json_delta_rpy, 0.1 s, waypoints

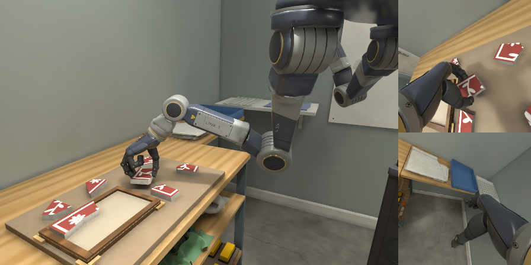R 508 -327 1177, 0 0 -100, 100 0 0, 96, tips 15 -12 123, 21 106 124, 4 106 125, -13 107 122, -28 104 102. L 430 435 919, 0 0 -100, -61 -79 0, 51, tips 15 -13 124, 24 -78 125, 6 -79 125, -10 -41 58, -22 -41 52. Base. Camera -235 653 1253, 81 -51 -29, -54 -84 0

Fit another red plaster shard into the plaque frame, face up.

{"right": {"position": {"x": -0.1, "y": -0.3, "z": -0.1}, "rotation": {"roll": 0.0, "pitch": -0.1, "yaw": 0.0}}, "left": {"position": {"x": -40.6, "y": 41.3, "z": 29.1}, "rotation": {"roll": 0.4, "pitch": 0.4, "yaw": 16.0}, "grip": 0.37, "thumb": {"thumb_x": 0.9, "thumb_y": -17.9, "thumb_z": -2.7}, "index": {"index_x": -0.3, "index_y": 8.6, "index_z": -1.0}, "middle": {"middle_x": 0.3, "middle_y": 9.5, "middle_z": -2.0}, "ring": {"ring_x": -0.1, "ring_y": -0.2, "ring_z": -0.4}, "little": {"little_x": 0.0, "little_y": -0.9, "little_z": -1.8}}, "base": {"forward": 0.2, "left": -0.4, "turn_left": 0.0}}
